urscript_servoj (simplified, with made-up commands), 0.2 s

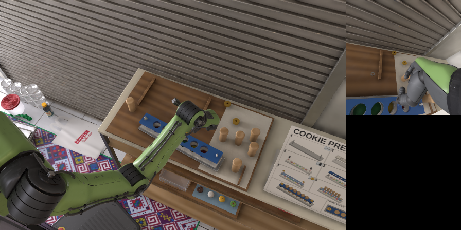R joints 32 4 85 -88 13, 622 -190 135, -13 8 -99, 97 -22 -14, 14, tips 17 26 106, 17 68 108, 7 43 74, -10 40 66. Torso joints 802. Base. Camera 152 -568 1210, 34 40 -85, 71 -70 -4
servoj([0.5653, 0.0685, 1.4778, -1.5407, 0.2219])
rq_move(217)
set_thumb([0.017, 0.026, 0.106])
set_index([0.017, 0.068, 0.108])
set_middle([0.007, 0.043, 0.074])
set_ring([-0.010, 0.040, 0.066])
set_torso([0.802])
set_base([0.000, 0.000, 0.0000])

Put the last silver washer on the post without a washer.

servoj([0.6200, -0.0135, 1.4345, -1.4860, 0.0606])
rq_move(216)
set_thumb([0.017, 0.026, 0.107])
set_index([0.018, 0.068, 0.108])
set_base([0.000, 0.000, 0.0002])
